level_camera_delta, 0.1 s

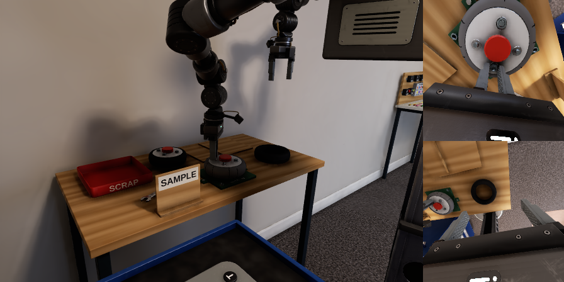R 286 85 1144, 0 100 0, 76 0 65, 110. L 12 339 897, 0 100 0, -22 0 -98, 19. Base. Camera 1255, 0 30 95, 100 -1 0

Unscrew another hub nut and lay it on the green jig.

R500500500 L501499501501554500491 B500500500
